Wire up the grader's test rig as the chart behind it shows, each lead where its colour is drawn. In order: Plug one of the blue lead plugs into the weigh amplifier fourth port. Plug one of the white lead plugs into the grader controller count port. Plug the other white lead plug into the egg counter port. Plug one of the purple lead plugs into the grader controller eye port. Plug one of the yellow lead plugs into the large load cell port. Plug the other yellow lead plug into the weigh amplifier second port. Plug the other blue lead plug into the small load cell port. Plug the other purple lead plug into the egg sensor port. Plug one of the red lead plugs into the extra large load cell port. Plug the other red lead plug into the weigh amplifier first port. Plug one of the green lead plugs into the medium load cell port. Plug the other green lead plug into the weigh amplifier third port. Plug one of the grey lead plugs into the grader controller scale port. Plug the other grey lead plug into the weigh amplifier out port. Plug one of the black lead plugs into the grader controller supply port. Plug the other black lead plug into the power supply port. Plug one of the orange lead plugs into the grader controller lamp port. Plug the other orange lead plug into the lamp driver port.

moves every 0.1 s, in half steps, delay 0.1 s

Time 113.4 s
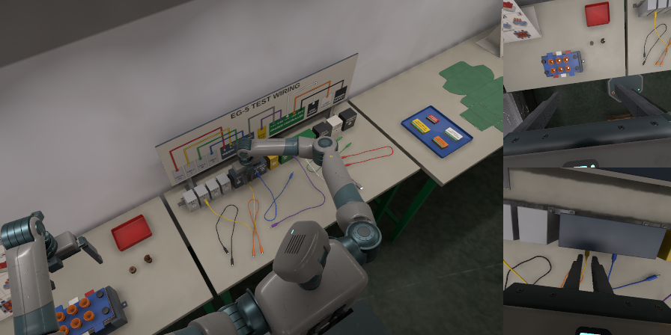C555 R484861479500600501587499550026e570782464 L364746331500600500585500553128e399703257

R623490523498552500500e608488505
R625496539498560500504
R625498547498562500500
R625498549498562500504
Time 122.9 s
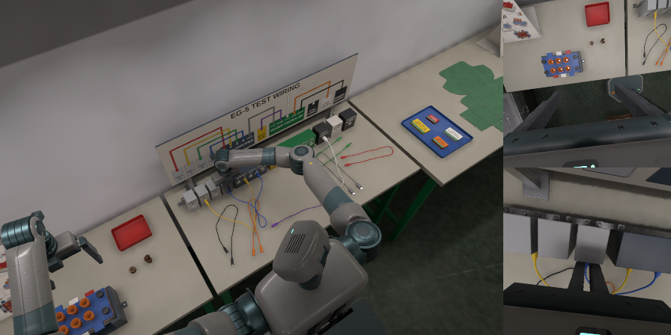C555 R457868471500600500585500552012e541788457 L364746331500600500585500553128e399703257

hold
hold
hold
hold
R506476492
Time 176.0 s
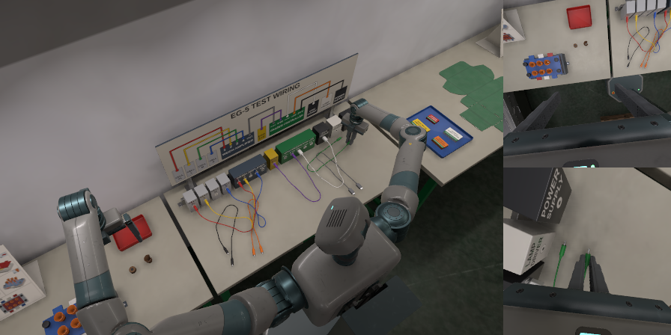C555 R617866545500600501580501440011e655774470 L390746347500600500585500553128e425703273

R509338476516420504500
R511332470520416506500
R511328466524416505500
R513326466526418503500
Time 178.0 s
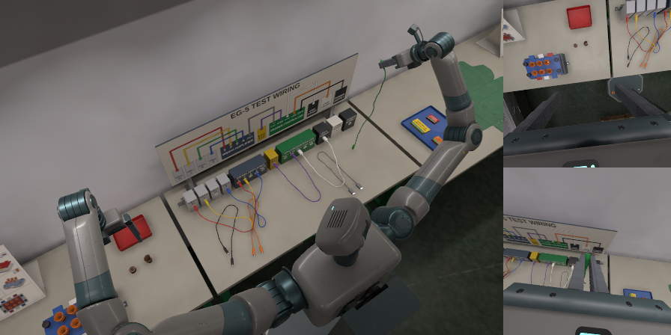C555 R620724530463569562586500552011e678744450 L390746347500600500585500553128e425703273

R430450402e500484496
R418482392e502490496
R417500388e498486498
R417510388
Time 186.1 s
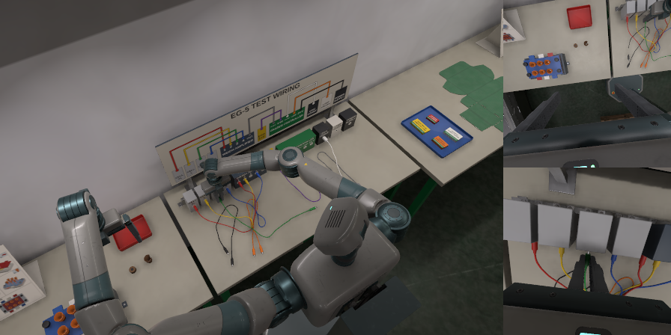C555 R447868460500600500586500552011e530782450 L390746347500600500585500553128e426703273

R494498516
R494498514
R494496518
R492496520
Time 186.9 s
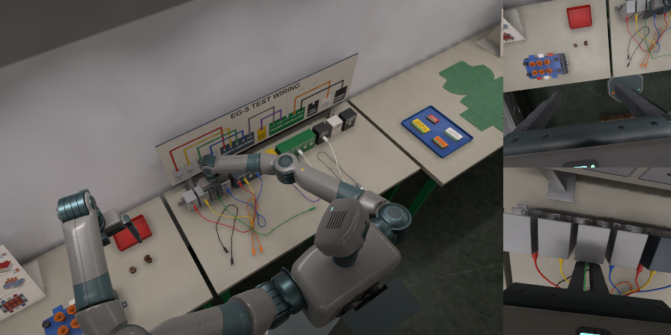C555 R444868463501600499586499552011e525783444 L390746346500600500585500553128e426702273

hold
hold
hold
R500498506
R504498498
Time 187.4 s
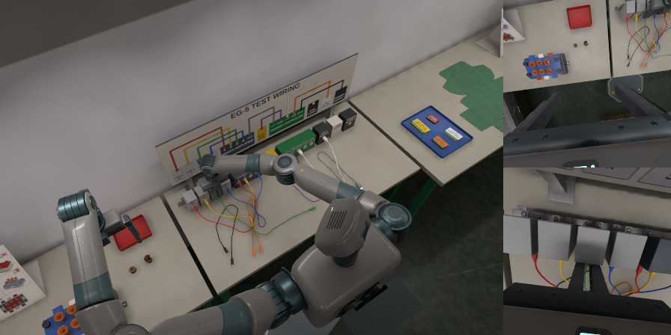C555 R444868463501600499586499552011e525783444 L390746346500600500585500553128e425702273

hold
hold
R504496498
hold
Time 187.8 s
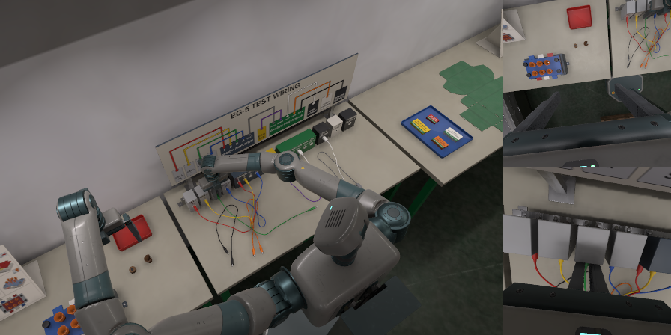C555 R444868463501600500586499552011e526783446 L390746347500600500585500553128e425702273

R504496498
hold
hold
R506496496
hold
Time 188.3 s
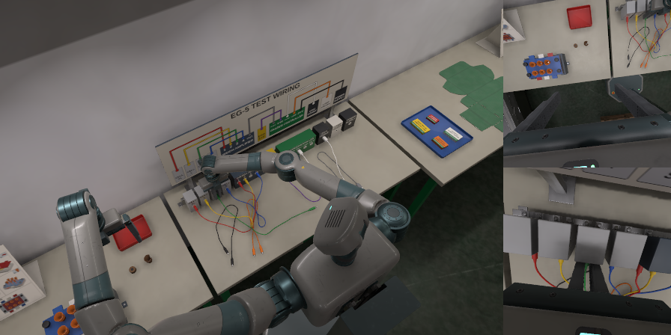C555 R444868463500600500586500552011e527783446 L390746347500600500585500553128e426703273

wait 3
R506496494
hold
hold
R504496498500500500500
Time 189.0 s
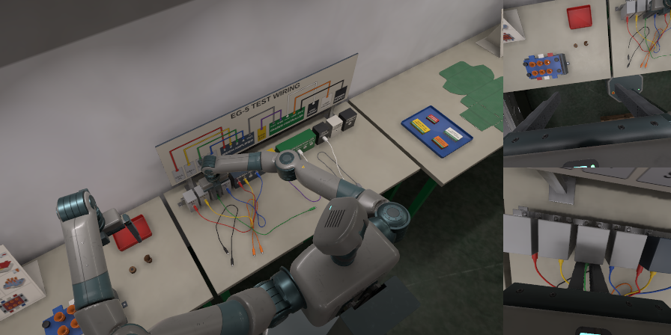C555 R444868463500600501586500552011e527782447 L390746347500600500585500553128e426703273

hold
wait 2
R504498498
hold
hold
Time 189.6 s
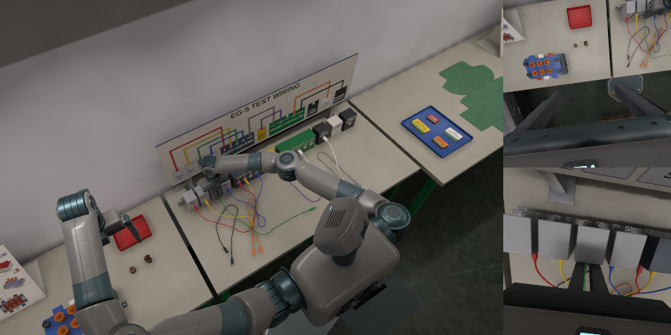C555 R444868463500600501586500552011e527783447 L390746347500600500585500553128e426703273

hold
R504498498500500500510
hold
hold
hold
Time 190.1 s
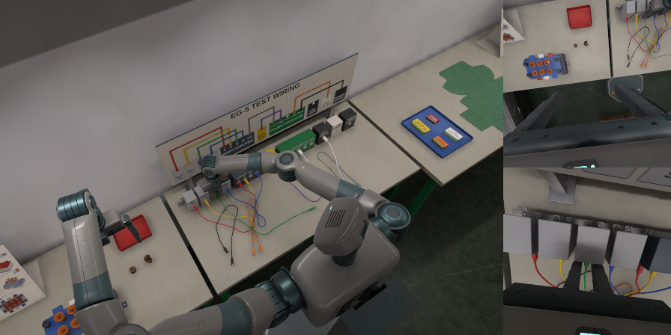C555 R444868463500600501586500552021e527783446 L390746347500600500585500553128e426703273

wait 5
R506496498
hold
hold
hold
R504494498
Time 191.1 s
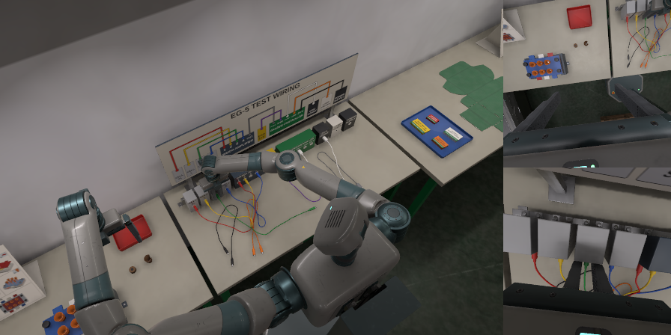C555 R445868463500600501586500552021e527783447 L390746347500600500585500553128e426703273

R508476490
R516456480
R537448459500502500500
R559452441500506500503
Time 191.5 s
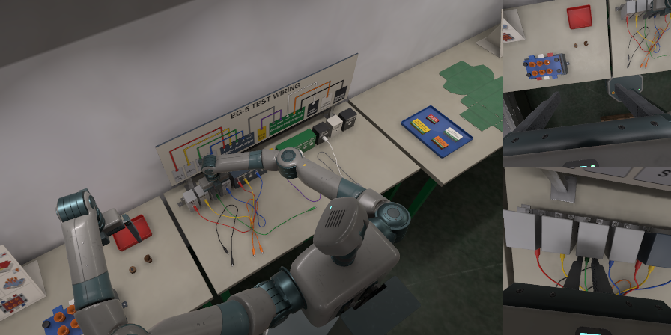C555 R446863460500600501586499552021e530779451 L390746347500600500585500553128e426703273

R589468440498518500500e576470572
R615478455498532500500
R635490473498544500500
R644496485498550500505
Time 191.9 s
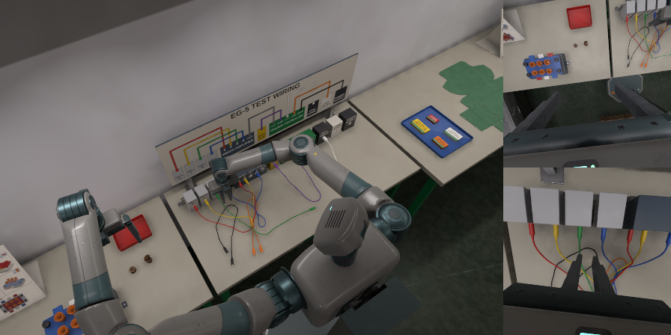C555 R462859452500600501592500539024e546774464 L390746347500600500585500553128e426703273

R646498491498554500500
R646498493498554498500e613492557
R646498491498554498500e617492551
R646498491498554498505e613492543
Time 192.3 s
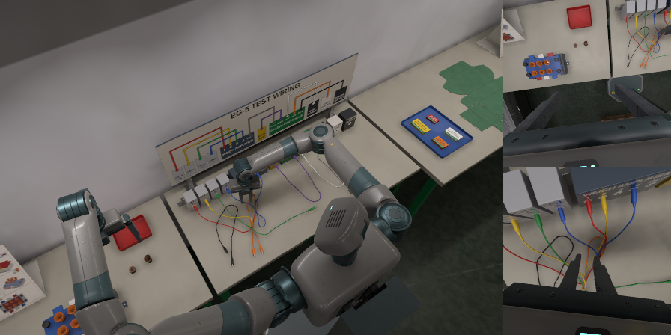C555 R486858451499600501600500510029e566773474 L390746347500600500585500553128e425702273

R646500491498554498500e619494539
R646500493498554498500
R646500495498554500500
R646500493498554500504
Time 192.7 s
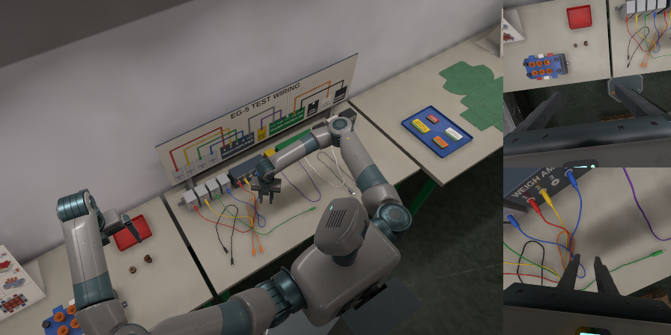C555 R509859450500600501598500480034e586772480 L390746347500600500585500553128e425703273

R644500493498554498500
R644500493498554498503
R644500493500554498500e634500501
R644500493500554498500e636500493
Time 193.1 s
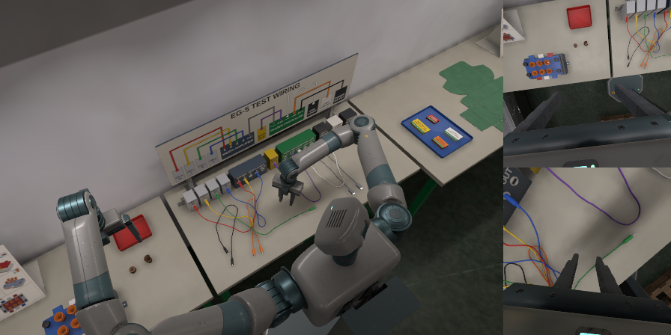C555 R532859449500600500587500451041e609773482 L390746347500600500585500553128e425703273

R636510493500554498500e630504487
R626522493498554498503
R596538494498548500500
R562548495500540500500
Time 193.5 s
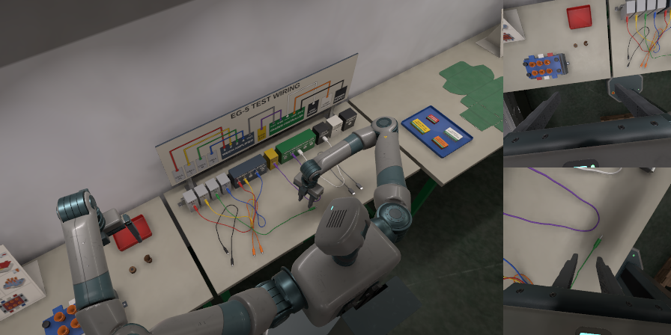C555 R553862448500600500568500427044e629775479 L390746347500600500585500553128e425703273

R530540497500526500500
hold
hold
hold
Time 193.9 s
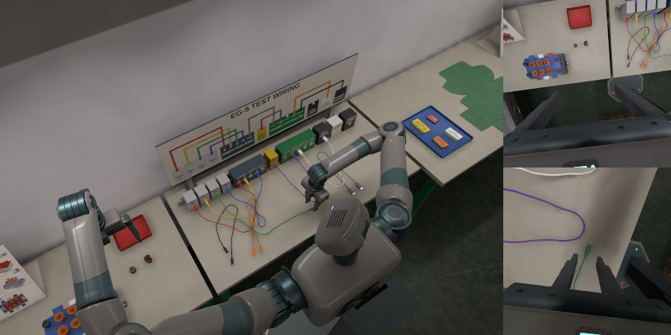C555 R556867447500600500559500420044e633779478 L390746347500600500585500553128e425703273

hold
hold
hold
hold
R500500500
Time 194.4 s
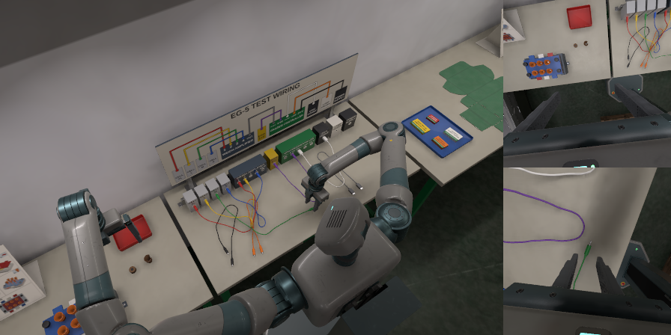C555 R556867447500600500559500420044e633779478 L390746347500600500585500553128e425703273

R498500500
hold
hold
hold
R510518504500494500487
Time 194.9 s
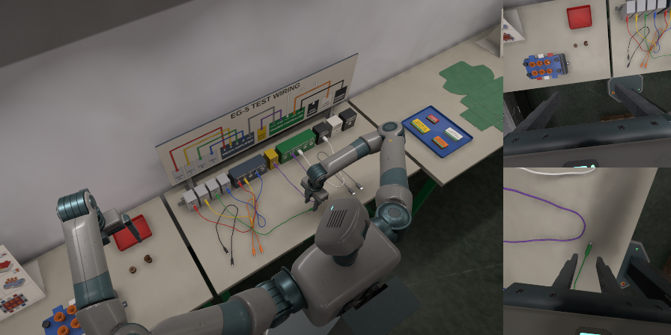C555 R556867447500600500559500420044e632779478 L390746347500600500585500553128e425703273

R516536508500488500481
R520548508500486500500
R518550506500488500500
R512542504
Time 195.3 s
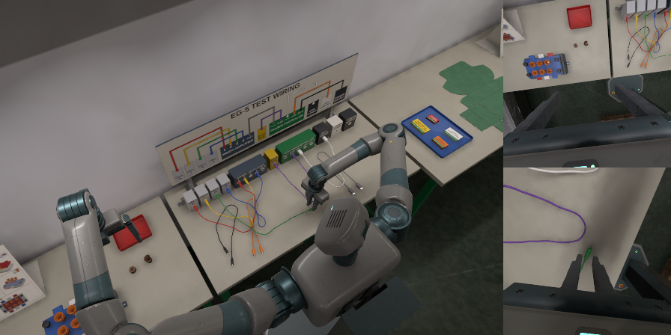C555 R558873449500600500564500423025e634782477 L390746347500600500585500553128e425703273

R506534502e494514498
R502520500502498500500
R502510500
hold
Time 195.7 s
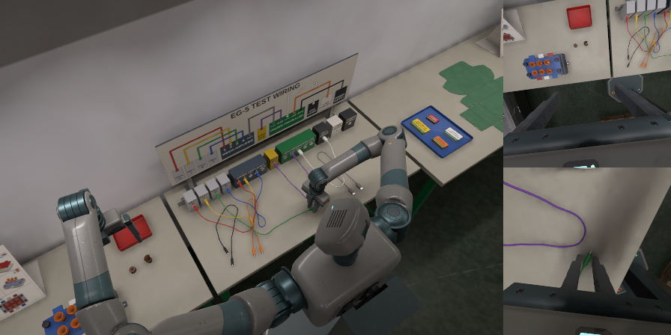C555 R559878449501600500566500425025e634784477 L390746347500600500585500553128e425703273

R502500498
hold
hold
R502498498500500500475
hold
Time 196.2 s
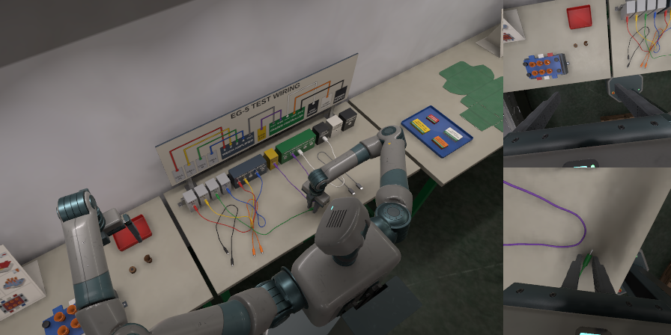C555 R559878449501600500566500425017e634784477 L390746347500600500585500553128e425703273

hold
hold
R502488500
R502466500500496500500
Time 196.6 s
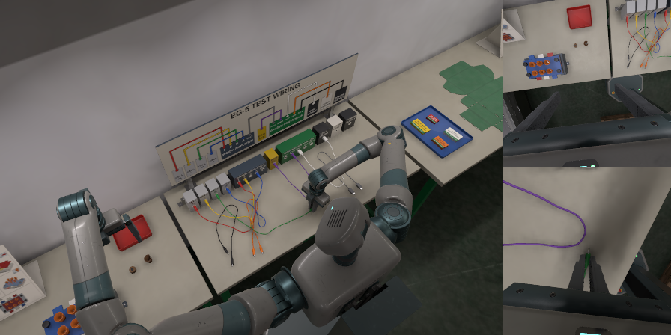C555 R559878449501600500566500425011e634784477 L390746347500600500585500553128e425703273

R498436502500486500500
R494408504500468500500
R474402511500452500500e482432514
R441418525500440500500
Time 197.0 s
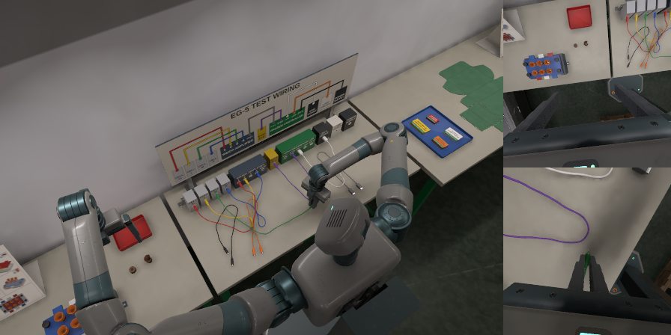C555 R557866450500600501576500435011e634776478 L390746347500600500585500553128e425703273

R409444538500438500500
R389470547500440498500
R381488551500442500500
R379496553500444500500
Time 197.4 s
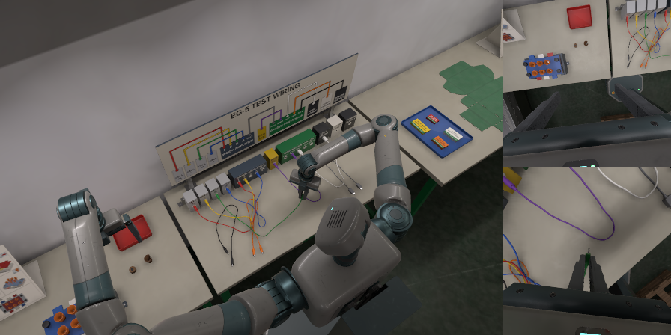C555 R541859457501600500594499465011e619770481 L390746347500600500585500553128e425703273

R379498553500444502500e392490507
R379498553500444502500
R379498553502444502500
R377498553502444502500
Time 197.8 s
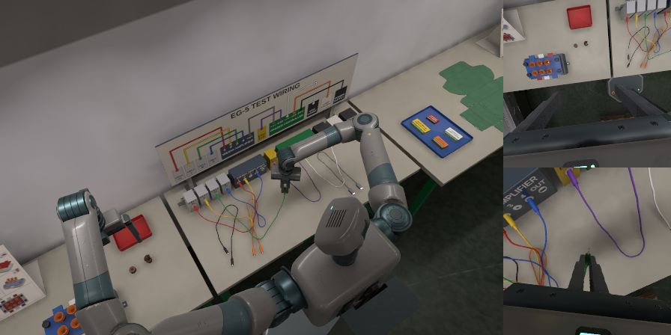C555 R521859466501600500600499496011e601769482 L390746347500600500585500553128e425703273

R379500553502444502500
R381504555502444502500
R393514554502446502500
R407530554502448502500e407528476
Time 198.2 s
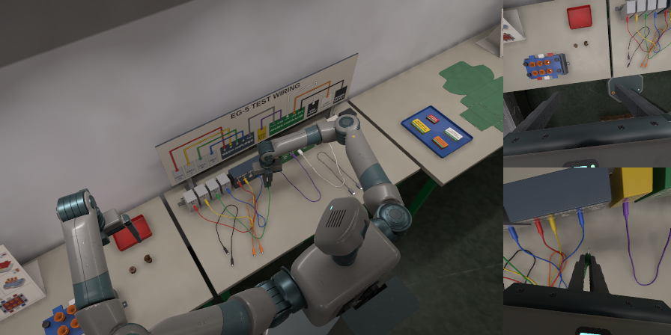C555 R501860475501600500596499528011e583771480 L390746347500600500585500553128e425703273

R431542548502452502500e424528478
R453546543502460502500
R475540529502472502500
hold
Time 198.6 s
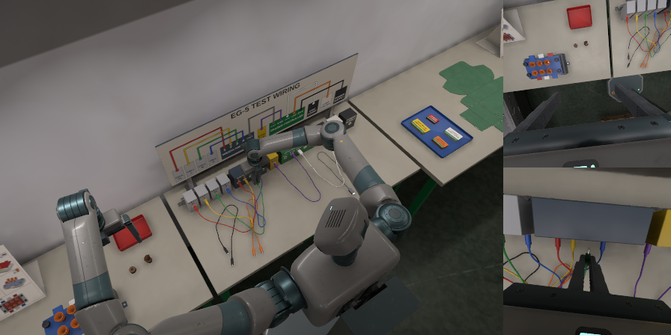C555 R491867482500600500587500550011e573776477 L390746347500600500585500553128e426703273

R498508508
hold
hold
hold
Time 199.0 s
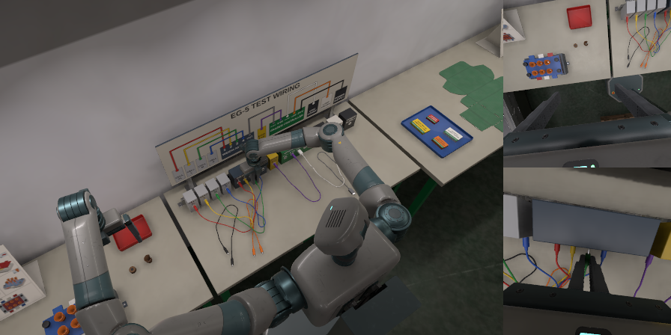C555 R490868483500600501585500552011e572777476 L390746347500600500585500553128e426703273

R498498506
R496498512
R492498516498500500500
R492498518
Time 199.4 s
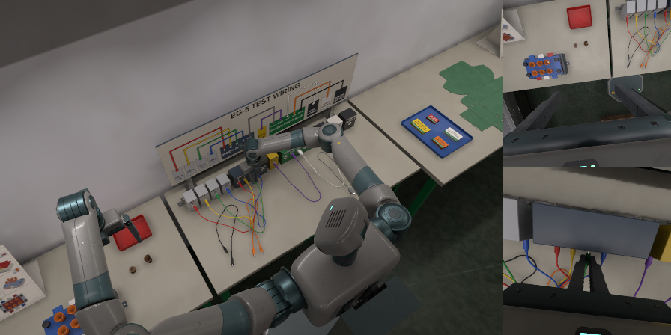C555 R489868485500600500585500552011e571777476 L390746347500600500585500553128e426703273

R492498518
R494498516
R492498516
R492498518
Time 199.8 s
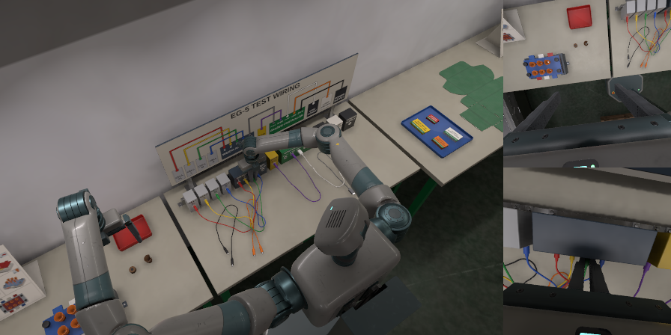C555 R488868487500600499585500552011e569778475 L390746347500600500585500553128e426703273

R490498520
R489498522
R489500522
hold
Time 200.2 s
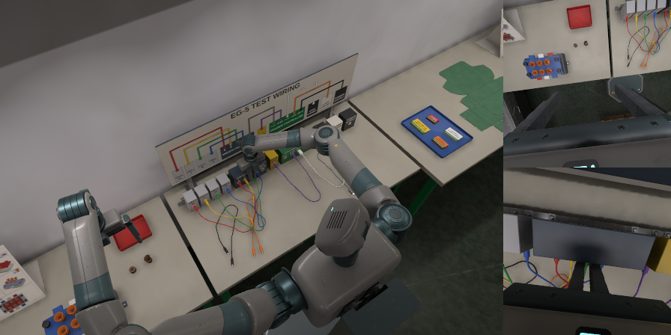C555 R487868489501600499585500552011e567778474 L390746346500600500585500553128e425703273

hold
hold
hold
R498500506
R504500498
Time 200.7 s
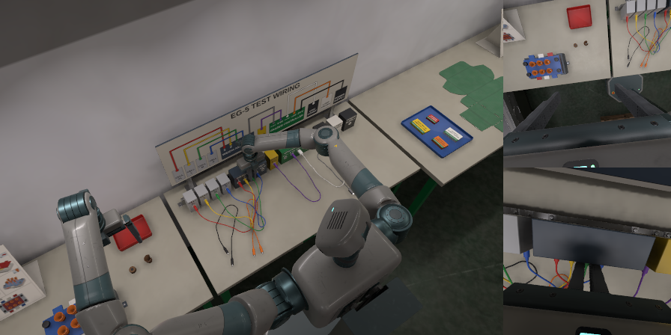C555 R487868489501600498585500552011e567779474 L390746346500600500585500553128e425703273

hold
hold
R504498496500500500500
hold
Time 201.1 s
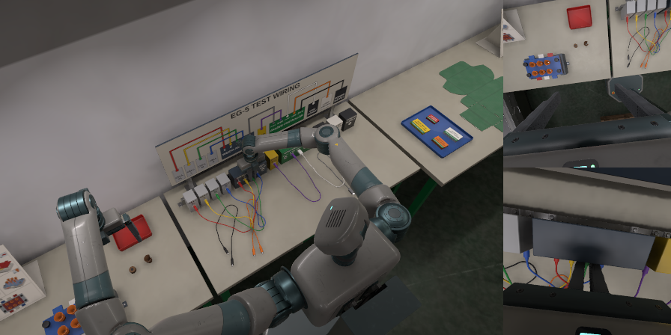C555 R487868489500600500585500552011e568778475 L390746347500600500585500553128e425703273

hold
hold
R502498498500500500511
hold
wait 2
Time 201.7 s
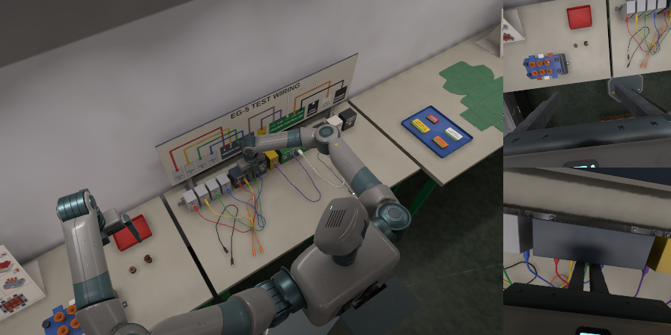C555 R487868489500600500586499552011e568778475 L390746347500600500585500553128e426703273

hold
R504498498
hold
hold
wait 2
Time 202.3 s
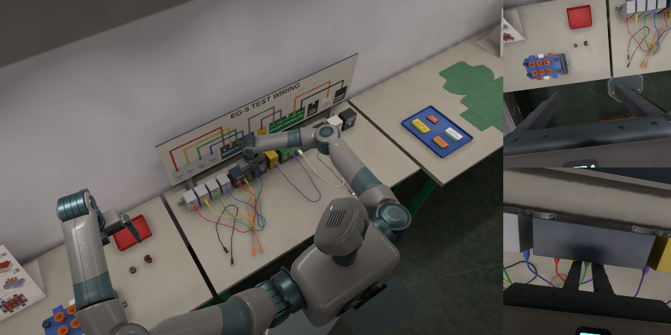C555 R487868488501600500586500552022e568778475 L390746347500600500585500553128e426703273

R504498500
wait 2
R508476492
R516456482500498500500
R537444461500492500500e538462517
R563450441500480500503e562460521
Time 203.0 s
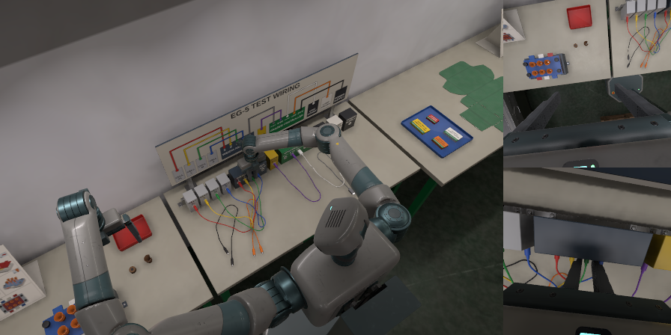C555 R488864487501600500585499552022e571775476 L390746347500600500585500553128e426703273

R597466444498456500500e591466528
R623480459498432500504e611476527
R639492479498412500500e625486525
R642496489498402500500e630488517
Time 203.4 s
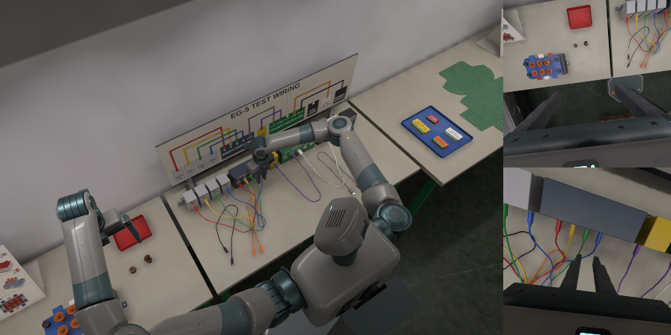C555 R503859479500600501569499572027e589769481 L390746347500600500585500553128e425702273

R644500493498398498500e630494511
R644498495498396498505e632488505
R646500493500396498500e632490495
R644498495500396500503e632488491
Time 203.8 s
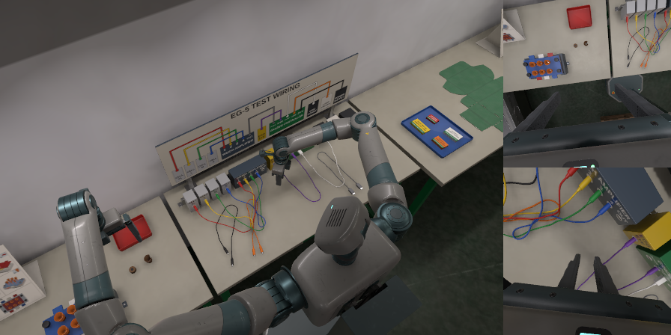C555 R526859478500600500518500598032e611768482 L390747347500600500585500553128e425703273

R644498495500396500500
R644502495498396498500
R644498495500396498500
R644498495500396498505
